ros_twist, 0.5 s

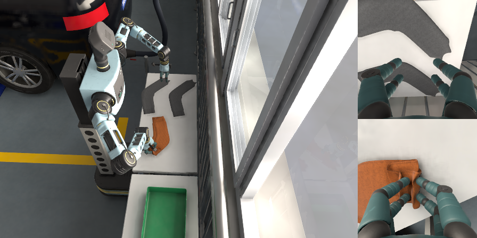R 271 -164 19, 10 11 -99, -66 -73 -15, 11, tips 19 -22 131, 19 5 132, -19 5 132, -19 -23 131. L 332 395 125, 0 0 -100, 5 100 0, 58, tips 19 37 131, 19 -37 131, -19 -37 131, -19 37 131. Base. Camera 466 -1037 1462, -1 62 -79, 100 4 2

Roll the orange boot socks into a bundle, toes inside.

right_twist: {linear: {x: 0.029, y: 0.039, z: 0.069}, angular: {x: -0.49, y: 0.40, z: 0.18}}
right_gripper: {position: 0.000}
right_thumb: {thumb_x: 0.000, thumb_y: 0.037, thumb_z: -0.015}
right_index: {index_x: 0.000, index_y: -0.042, index_z: -0.028}
right_middle: {middle_x: 0.000, middle_y: -0.043, middle_z: -0.028}
right_ring: {ring_x: 0.000, ring_y: 0.052, ring_z: -0.021}
left_twist: {linear: {x: 0.000, y: -0.001, z: 0.000}, angular: {x: 0.00, y: 0.00, z: 0.00}}
left_gripper: {position: 0.059}
left_thumb: {thumb_x: 0.000, thumb_y: 0.000, thumb_z: 0.000}
left_index: {index_x: 0.000, index_y: 0.000, index_z: 0.000}
left_middle: {middle_x: 0.000, middle_y: 0.000, middle_z: 0.000}
left_ring: {ring_x: 0.000, ring_y: 0.000, ring_z: 0.000}
cmd_vel: {linear: {x: 0.000, y: 0.000}, angular: {z: 0.000}}
